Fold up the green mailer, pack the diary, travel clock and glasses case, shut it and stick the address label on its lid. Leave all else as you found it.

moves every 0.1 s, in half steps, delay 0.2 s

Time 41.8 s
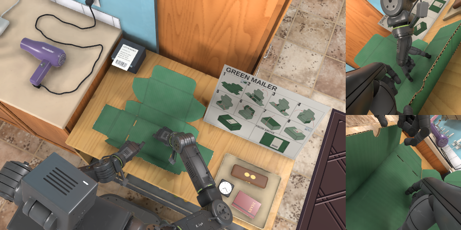C570 R493862350505599510416499554062t513488602i512588604m505536562r492534555l482533550e536805267 L466848336513595530432530433028t512488590i513431591m505463562r492466555l482467550e371826296

L523520561489506507500t500501499
Rt503505500 L518534560481508511500t500502500
Rt504505500 L515538555479510511500
Rt504505501 L511534547479510511500t500502500
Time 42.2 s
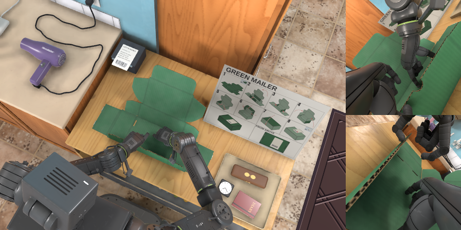C570 R493862350506599509416500554061t513489603i513588604m505536562r492534555l482533550e536805267 L470848345512595528431529434027t512487590i513431591m505463562r492466555l482467550e375826304

Rt505506502i504487503 L505524532487508507500t500502500
Rt503506502
hold
Ri503488503 L498500499501500498500
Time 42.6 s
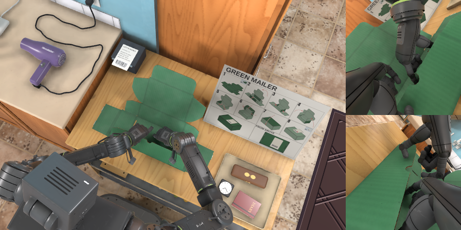C570 R493862350505599509416499554062t513488602i513588604m505536562r492534555l482533550e536805267 L472854353507598517426516435030t513489591i513431591m505463562r492466555l482467550e379824313

L493490479509496495500
Rt502506501 L489482459519492489500
L483482441523488487500
L481488434523490487500
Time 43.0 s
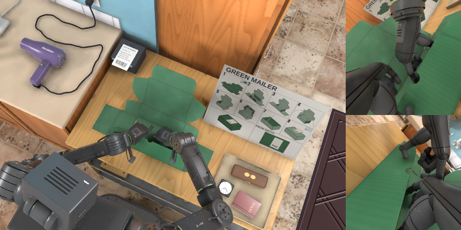C570 R493862350505599509416499554061t513488602i513587604m505536562r492534555l482533550e536805267 L472854353508598517426517435030t513490591i513431591m505463562r492466555l482467550e379824312

L478498434516492490500
Rt502505501 L479504440511496493500
L484504459
L492504478
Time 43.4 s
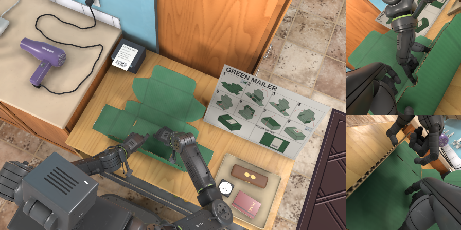C570 R493862350505599509416500554061t513488602i513588604m505536562r492534555l482533550e536805267 L469851343513595529431530434031t512490591i513431591m505463562r492466555l482467550e374826300

hold
Rt501505501
hold
hold
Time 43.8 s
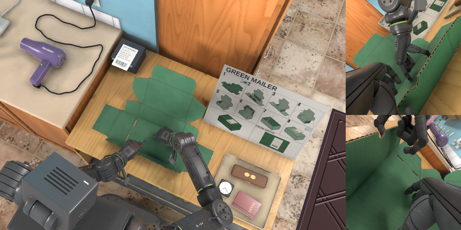C570 R493862350505599509416500554061t513488602i513588604m505536562r492534555l482533550e536805267 L467852338514594532432533434030t512490591i513431591m505463562r492466555l482467550e371826295

hold
hold
hold
Ri502488503
hold
Rt500505501
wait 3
L488466508497504500500t502505505i500494506e487494526
L473440522493510502500t501509510i500489512
R501518496 L441438542485520503500t500513513i500485512
L413460561476528504500t499514508i500487506
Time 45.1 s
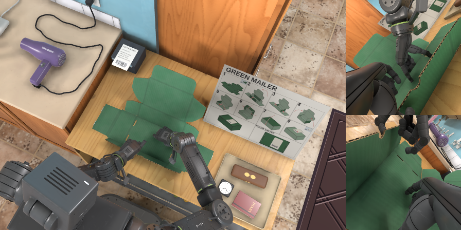C570 R493862350506599509416500554061t513488602i512588604m505536562r492534555l482533550e536805267 L466849338514594531432532434035t513493594i513427596m505463562r492466555l482467550e370826296

Ri503488503 L393478574471532505500t498511502i500493500
L387484579468534505500t500507499
L386484580466536504500t500503499
L389486583466536504500
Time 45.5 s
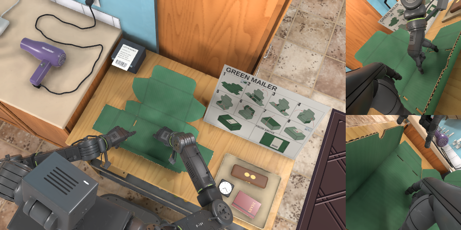C570 R493862350506599509416500554061t513488602i513588604m505536562r492534555l482533550e536805267 L452843347516597516421522442058t512509604i513413605m505463562r492466555l482467550e356818311

L408492593469534504500
L433502608475532506500
L467514622479532507500
Ri504488503 L491524631484534508500
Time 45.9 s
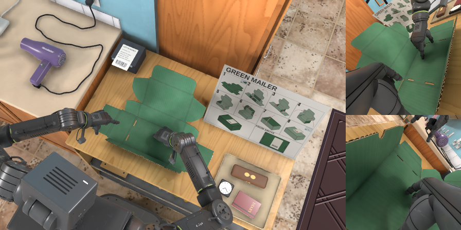C570 R493862350505599509416500554061t513488602i512588604m505536562r492534555l482533550e536805267 L435842361513599495410510458059t513511603i512415605m505463562r492466555l482467550e339795327

L509532630487534507500
L517542623488532506500
L523564603492522504500
L530584575
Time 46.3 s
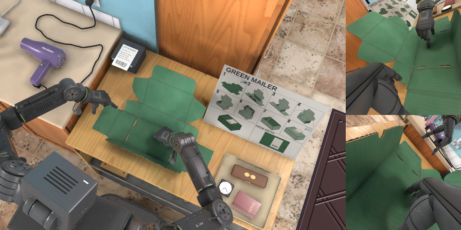C570 R493862350505599509416500554061t513488602i513588604m505536562r492534555l482533550e536805267 L433846382507598483403502475060t513511603i512415605m505463562r492466555l482467550e348793339

L544576532
Ri503488503 L553552491503498502500
L541518451505494504500
L520496424506490502500
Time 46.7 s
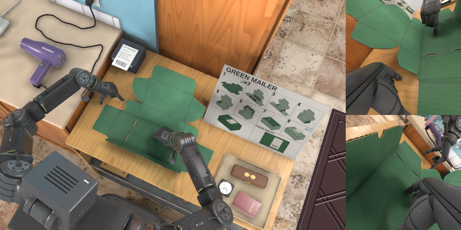C570 R493862350505599509416499554061t513488602i513588604m505536562r492534555l482533550e536805267 L438858394505598478402501483060t513511603i512414605m505463562r492466555l482467550e367798346

L504478408506482502500
L506472403506476502500i501495498
L522472405506474502500i502494498
Rt501506501i503488503 L539476411509476502500
